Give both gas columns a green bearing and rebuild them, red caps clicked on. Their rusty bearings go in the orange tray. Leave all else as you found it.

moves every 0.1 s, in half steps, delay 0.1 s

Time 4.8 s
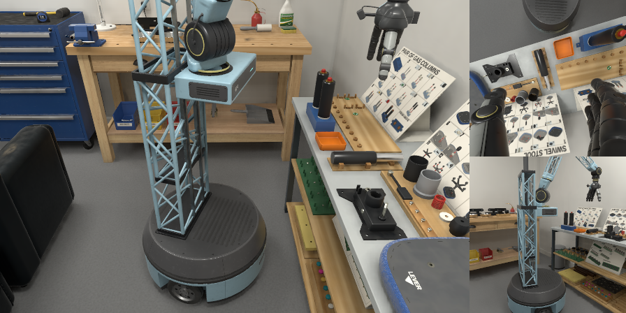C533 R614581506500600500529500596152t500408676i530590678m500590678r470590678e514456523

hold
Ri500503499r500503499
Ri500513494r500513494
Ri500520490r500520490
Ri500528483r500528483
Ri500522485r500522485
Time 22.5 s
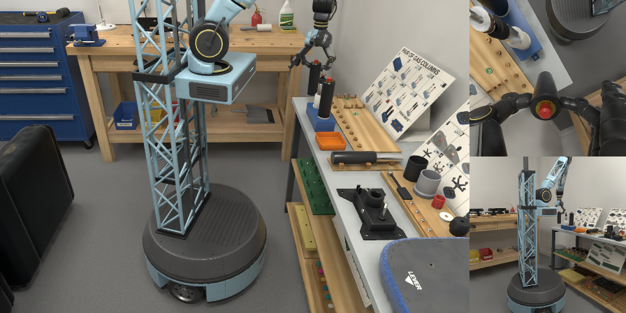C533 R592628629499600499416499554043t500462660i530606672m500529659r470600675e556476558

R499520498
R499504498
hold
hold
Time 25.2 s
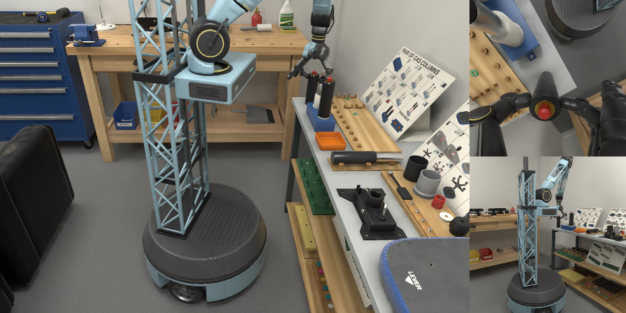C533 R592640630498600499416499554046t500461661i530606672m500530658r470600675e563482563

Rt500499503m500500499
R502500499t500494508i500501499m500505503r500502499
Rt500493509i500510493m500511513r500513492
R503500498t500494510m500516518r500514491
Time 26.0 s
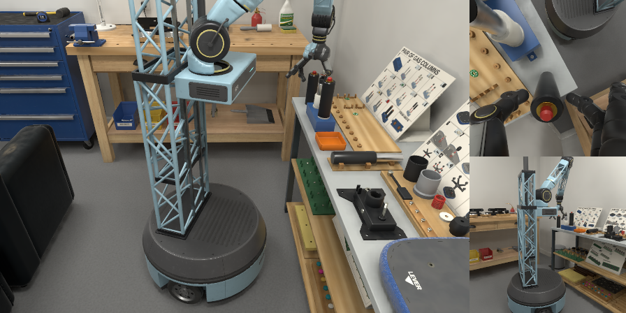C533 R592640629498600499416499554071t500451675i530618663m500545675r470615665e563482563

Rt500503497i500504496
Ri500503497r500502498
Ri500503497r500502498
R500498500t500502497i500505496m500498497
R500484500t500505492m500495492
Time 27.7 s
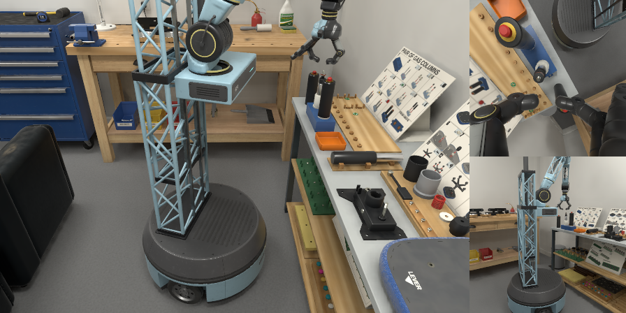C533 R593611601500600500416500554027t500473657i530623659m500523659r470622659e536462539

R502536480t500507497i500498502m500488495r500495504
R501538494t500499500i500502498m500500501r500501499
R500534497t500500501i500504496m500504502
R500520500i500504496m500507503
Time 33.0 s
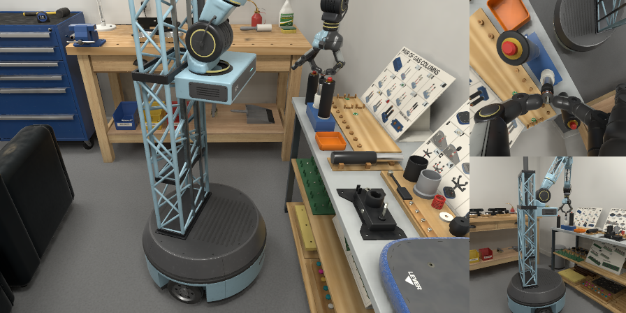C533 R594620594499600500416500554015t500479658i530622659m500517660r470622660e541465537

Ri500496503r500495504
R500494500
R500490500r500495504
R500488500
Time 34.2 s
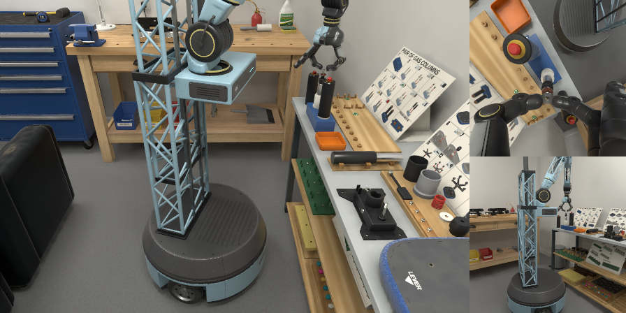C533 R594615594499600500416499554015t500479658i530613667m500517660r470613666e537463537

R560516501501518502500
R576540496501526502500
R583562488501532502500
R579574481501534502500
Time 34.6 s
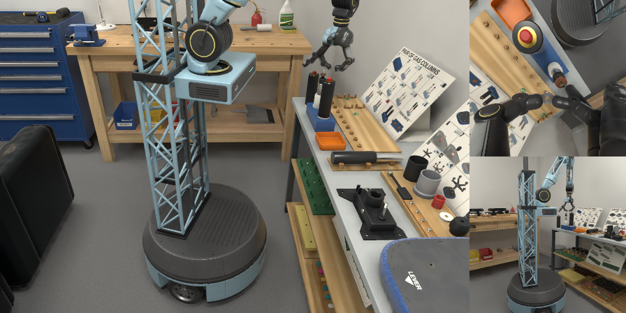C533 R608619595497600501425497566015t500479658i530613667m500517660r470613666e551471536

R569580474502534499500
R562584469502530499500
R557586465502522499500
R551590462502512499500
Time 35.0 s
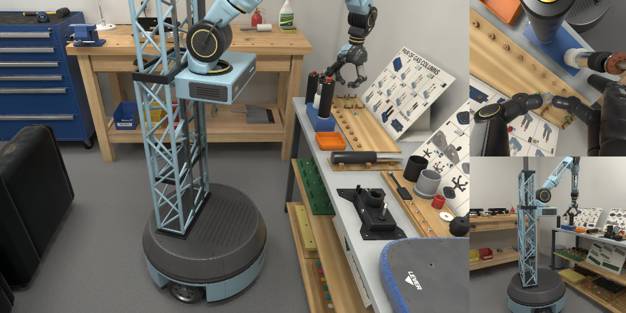C533 R621634590496600503441496581015t500479658i530613667m500517660r470613666e562481536

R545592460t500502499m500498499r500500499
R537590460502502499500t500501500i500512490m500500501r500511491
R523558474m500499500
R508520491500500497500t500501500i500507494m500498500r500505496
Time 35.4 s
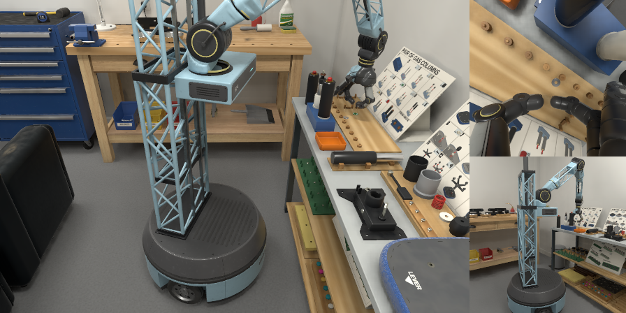C533 R631655582495600504446494584010t500481657i530617664m500515660r470619662e577497533

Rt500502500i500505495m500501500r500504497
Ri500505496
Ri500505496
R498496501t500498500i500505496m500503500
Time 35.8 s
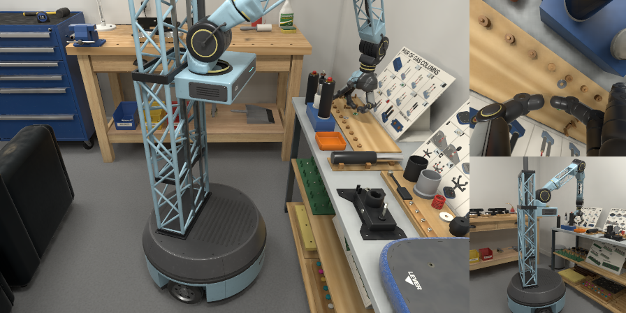C533 R632655581497600504446495584009t500483658i530622659m500515660r470624657e577497533

R497484505t500494500m500506500
R492466512t500493500m500507500
R477446526499500498500
R464430539
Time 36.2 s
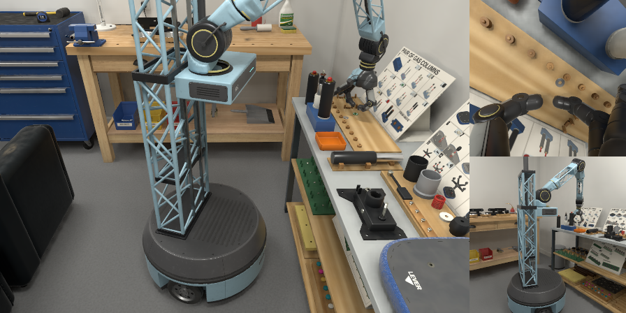C533 R631652583497600504446495584018t500478658i530625657m500520660r470625657e575494533

R454422544497498500500
R448420541497492500500
R442422536497482500500
R437424530498474501500
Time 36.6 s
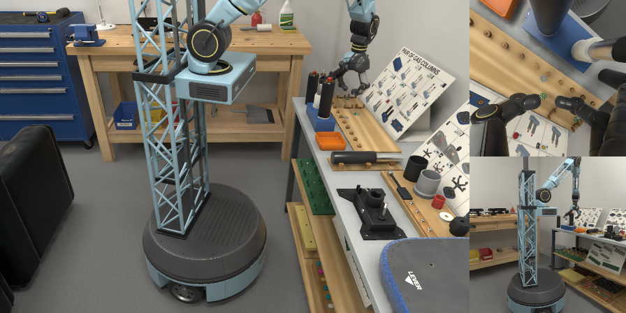C533 R620634592499600502442498582024t500476657i530625657m500523660r470625657e560478539

R432426523498468501500
R427428517500466500500
R424434507500466500500
R428446499498470501500
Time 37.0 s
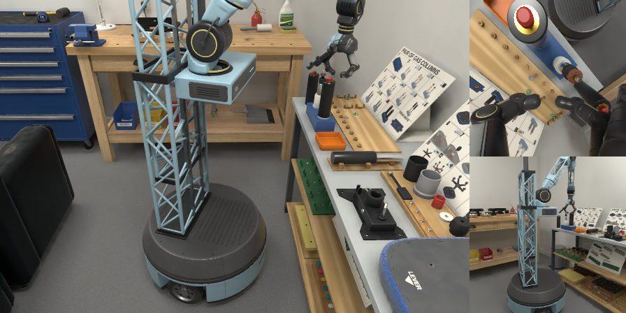C533 R605619596500600501425499566024t500476657i530625657m500523660r470625657e544467537

R442468495498480501500
R459494494500488500500
R481520495
R493536498500498503500
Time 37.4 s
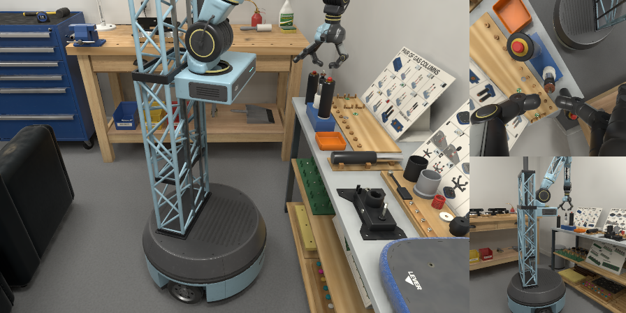C533 R594614594501600500416501555024t500476657i530625657m500523660r470625657e536463537

R500538500
R500528500
R499514498
hold
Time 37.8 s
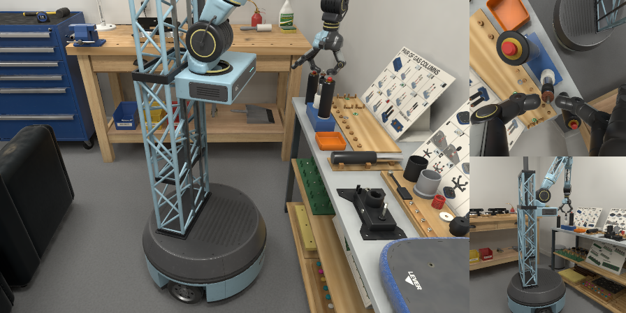C533 R594621594499600500416499555024t500476657i530625657m500523660r470625657e541466538

hold
R500496500
hold
hold
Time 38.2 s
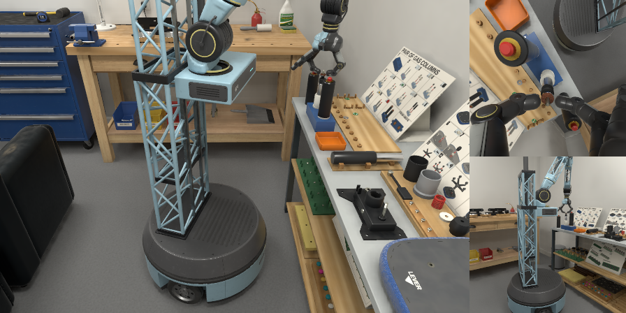C533 R594621594499600500416500555024t500476657i530625657m500523660r470625657e541465538

hold
Rt500505500m500497500
Rt500506500m500495500
hold
Rt500504500m500495500
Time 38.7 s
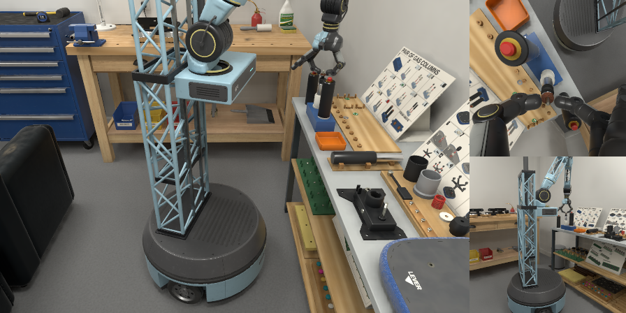C533 R594620594499600500416500555017t500480658i530625657m500520660r470625657e541465538

Rt500499500i500499501m500499499r500499501
Rt500499499i500495504m500498498r500496503
Rt500501499i500494505m500497499r500495504
Ri500493505r500495505
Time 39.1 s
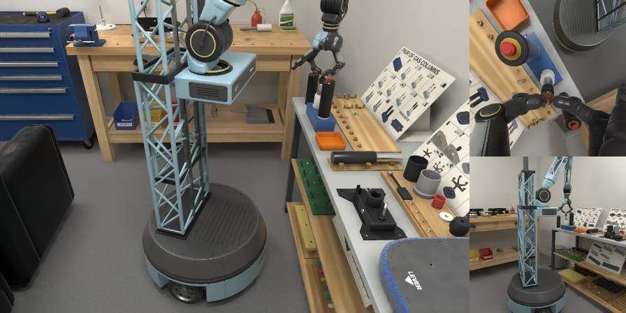C533 R594620594499600500416500555016t500479658i530622659m500518659r470622659e541465538

R500496500i500493505m500498500r500493505
R500490500r500494505
R500486500i500497503m500497499r500495504
R500484500i500498502
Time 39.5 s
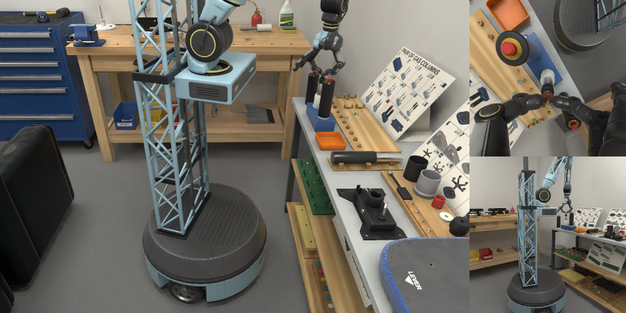C533 R594619594499600500416500555015t500480658i530615664m500518660r470616664e540465537

R500486500
hold
hold
hold
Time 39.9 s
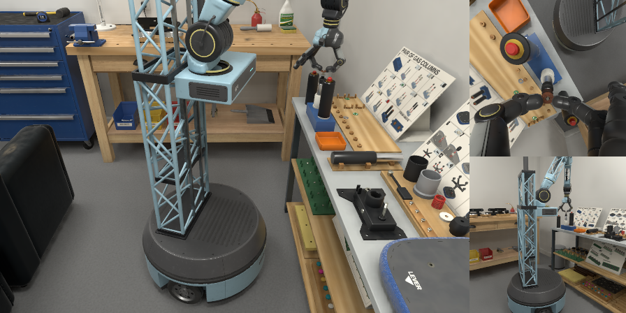C533 R594617594500600500416500555015t500480658i530614666m500518660r470613666e539464537

R500486497
R502472493
R509466475
R517470451500502500500
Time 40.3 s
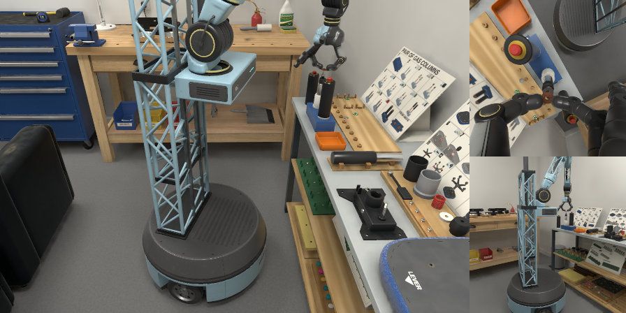C533 R594613593500600500416500555015t500480658i530614666m500518660r470613666e535462536

R523478420500504500500
R523486400500506500500
R517500390500506500500
R510512387500506500500
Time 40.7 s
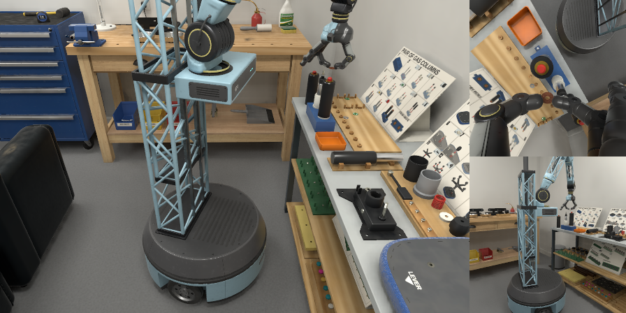C533 R599609579500600500418500557015t500480658i530614666m500518660r470613666e530461530

R500524390500506500500
R492536394500508500500
R487552403497508500500
R482566412497508500500
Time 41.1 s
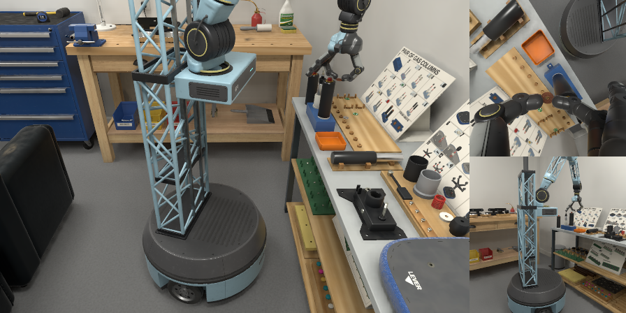C533 R600614556500600501421499561015t500480658i530614666m500518660r470613666e527461521

R481580428499506498500
R480592439499506498500
R482600455497506500500
R485604468497506500500
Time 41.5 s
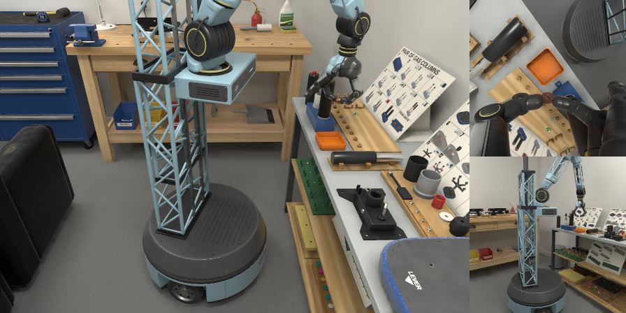C533 R596633538500600501424499565015t500480658i530614666m500518660r470613666e538470512

R489604480499506498500
R493598488499506498500
R496576495
R499552498
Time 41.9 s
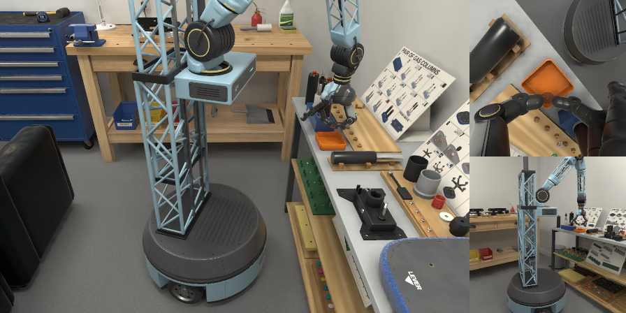C533 R594655534500600501427499568015t500480658i530614666m500518660r470613666e554480513

R500524500
hold
R498500501
hold
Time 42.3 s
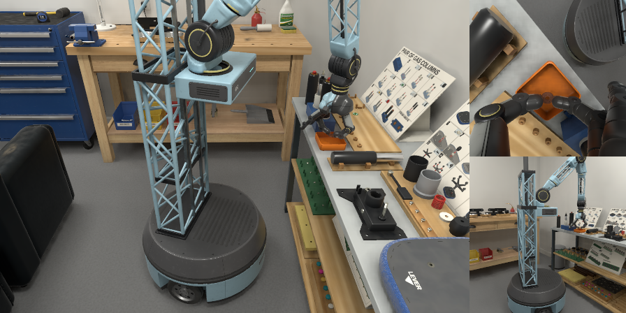C533 R594659533500600500427500568015t500480658i530614666m500518660r470613666e557482515

R501502502
R500514503
R498530504
R497538502
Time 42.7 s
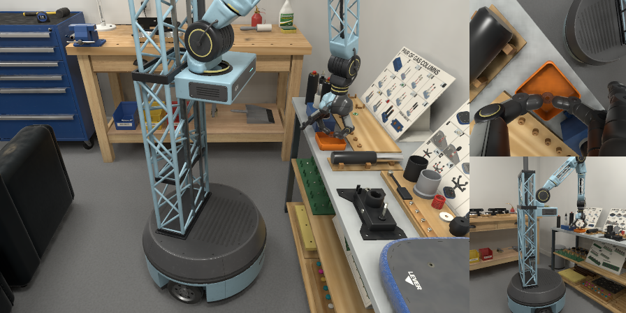C533 R594661534500600500427500568015t500480658i530614666m500518660r470613666e561484517

R498534501
R497522500
R500508500
hold
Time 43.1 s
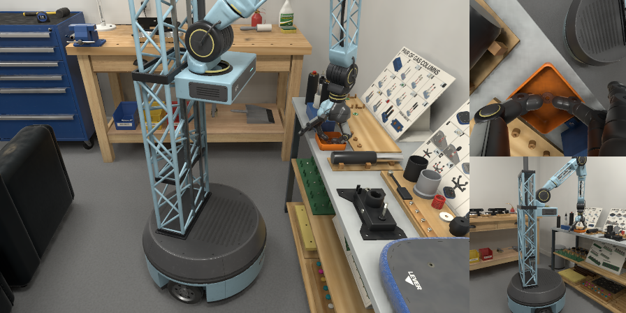C533 R594668534500600500427500568015t500480658i530614666m500518660r470613666e565487519

hold
Rt500501500
R500502500m500499500
Rt500499500m500501500
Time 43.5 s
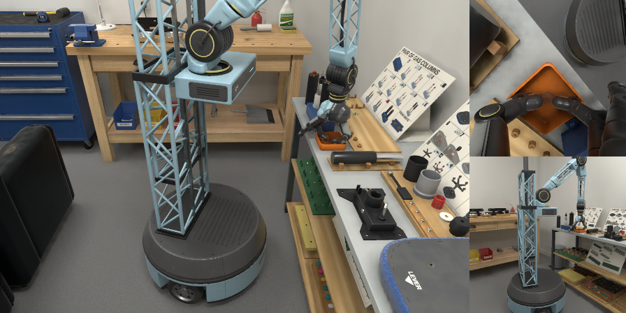C533 R594668534500600500427500568015t500480658i530614666m500517660r470613666e565487520

hold
Rt500498500m500502500
R500496500
R500482500501500502500
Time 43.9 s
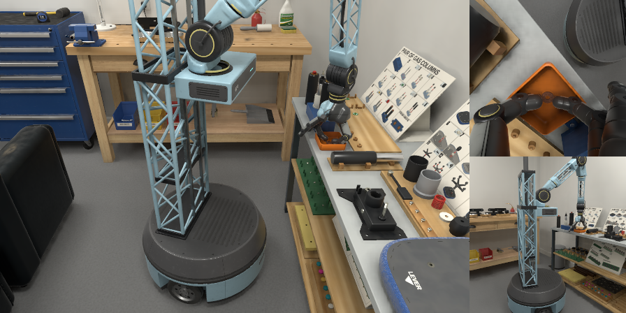C533 R594668534500600500427500568017t500478658i530614666m500519660r470613666e565487520

R499462498i500501499m500501500r500501499
R502430499502500503500i500506495r500506495e438456470
R502404503i500508493r500509493e417444469
R509390508504498502500i500508493r500509493e408442468
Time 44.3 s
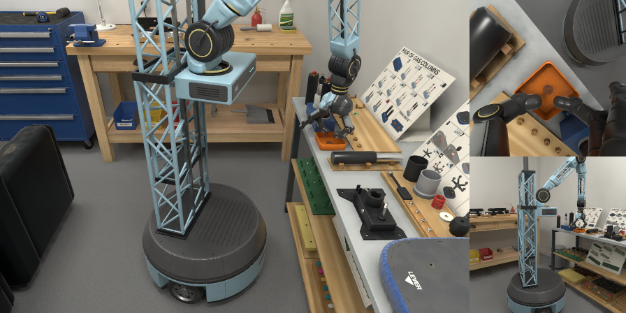C533 R594654535499600501427499568019t500478658i530618662m500520660r470618662e553479514

R515386509505498503500i500506495e412448476
R525388516504496505500i500503498r500502498e422456488
R531392524504496505500i500502499r500501499
R543398532r500501499
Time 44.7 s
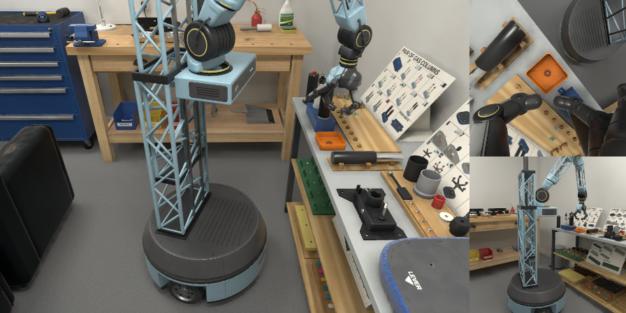C533 R597633537497600502425496566019t500478658i530624657m500520660r470623659e539470511

R554406542504496502500i500501500r500503497
R563424557504496505500
R572444568504496505500
R578472579502496503500r500504497
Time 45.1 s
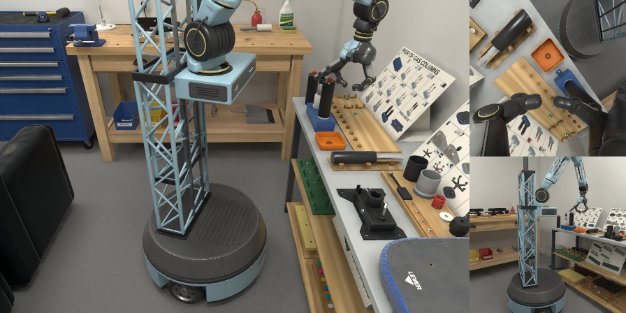C533 R611614549494600504424493564019t500478658i530624658m500520660r470622659e535467515

R577498587502496503500i500501499
R571524589504496502500r500502498
R564544587504496502500
R554558585503496500500
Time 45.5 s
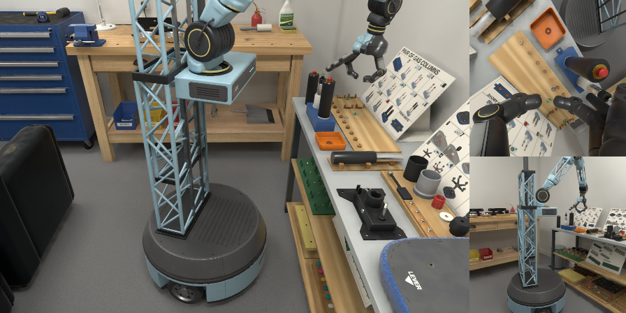C533 R624616565492600506422490562019t500478658i530623658m500520660r470625657e547473517

R547570582503496500500
R541578575503496500500
R536586571503496500500
R529592566502496499500
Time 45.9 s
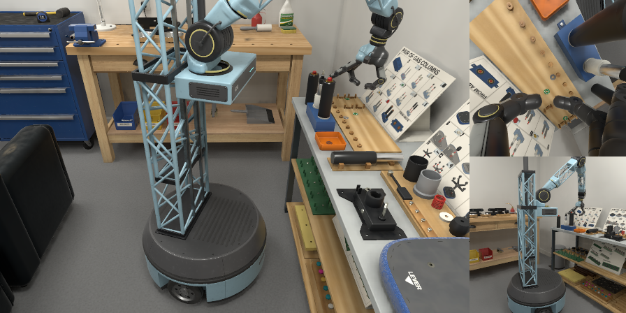C533 R634633584489599507420487559019t500478658i530623658m500520660r470625657e570491526

R524596563
R518598552500498497500
R515596542500498497500
R508578527500498497500
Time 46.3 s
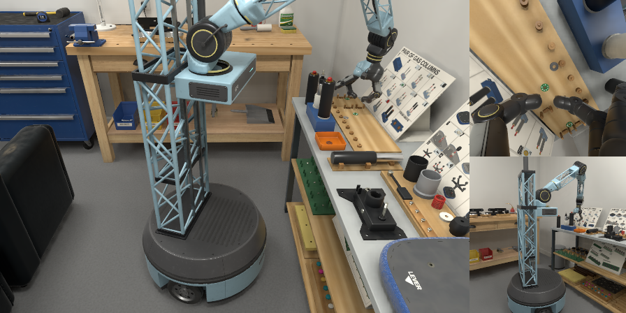C533 R638654596489599507419487558019t500478658i530623658m500520660r470625657e583506534

R502552512
R501524502
R500508500
hold
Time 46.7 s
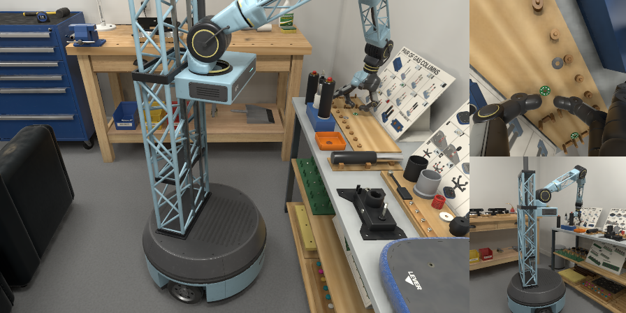C533 R638661598489599507419487557019t500478658i530623658m500520660r470625657e586510537

hold
R500508497t500499500m500502500
R500518497t500498500m500503500
R500524497
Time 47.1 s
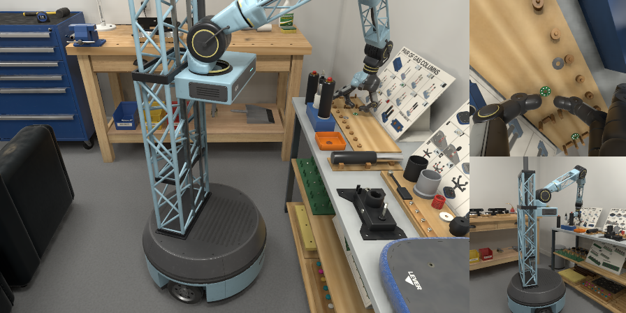C533 R638663597490599507419488557021t500477658i530623658m500521660r470625657e587511537

R502524499
R500524500
R499520498
R499512498
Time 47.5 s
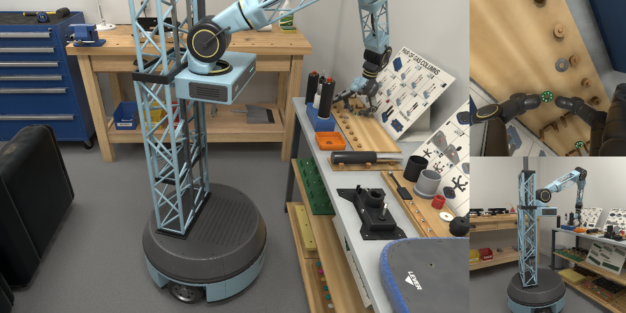C533 R638667597490599507419488557023t500477657i530623658m500523660r470625657e589514537

hold
Rt500498501
hold
Rt500500502m500498500
R497502500t500504502m500495500
R497500500m500495500
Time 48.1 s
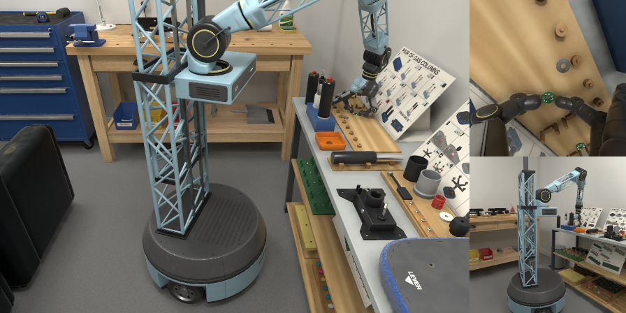C533 R639668597490599507419488557022t500477657i530623658m500522660r470625657e589514538

Rm500495500
Rt500503501m500496500
R498502501t500499500i500501499m500497499r500498501
Ri500498501m500497498r500495505
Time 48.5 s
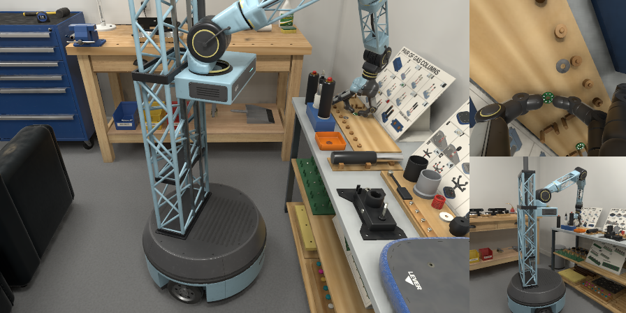C533 R638667597490599507419488557015t500480658i530623658m500518661r470625657e589514537

Rt500499499i500497502r500493506
Ri500497502r500494505
Rm500498499r500495504
R500498500i500503498r500496503
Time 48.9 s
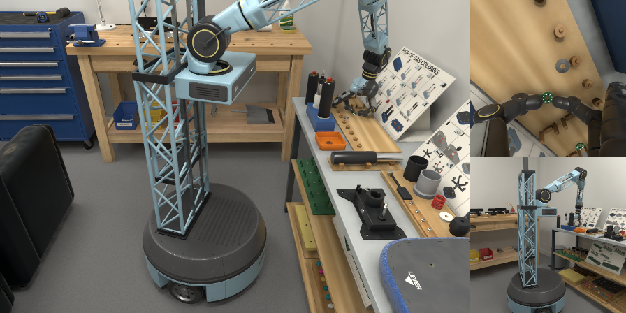C533 R638668597490599507419488557015t500479657i530614666m500517660r470617663e589514537

R498484501
R496466501t500501500r500497502
R487436500m500498499
R473412498500498500500t500502500
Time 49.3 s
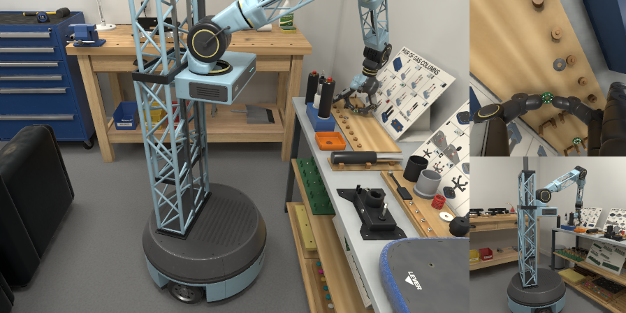C533 R638663597490599507419488557015t500479657i530617664m500517660r470614666e587512537

R460400498i500501499
R452400500
R445404498500498503500
R439406497
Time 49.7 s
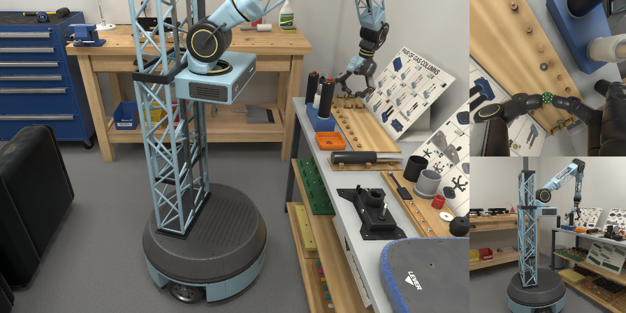C533 R627640597491599507418488556015t500479658i530615665m500517660r470613666e573492533

R435410498
R429414498501498502500
R423418497
R419422498500498503500
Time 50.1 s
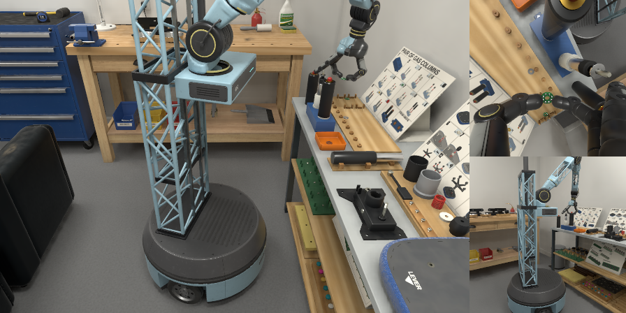C533 R613621596491599507417489555015t500479658i530615665m500517660r470613666e556476531

R416432497
R419446498500498503500
R436468497
R459488500
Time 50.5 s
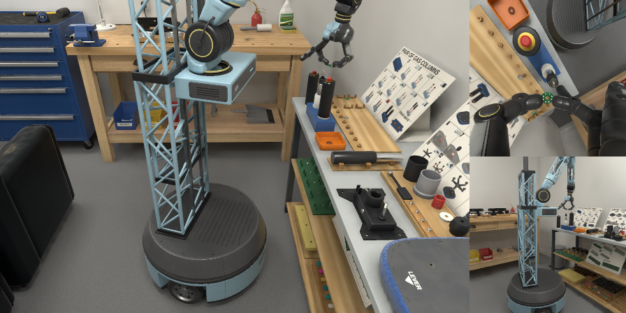C533 R596610594491599506417489554015t500479658i530615665m500517660r470613666e539465531

R480498501
hold
hold
hold
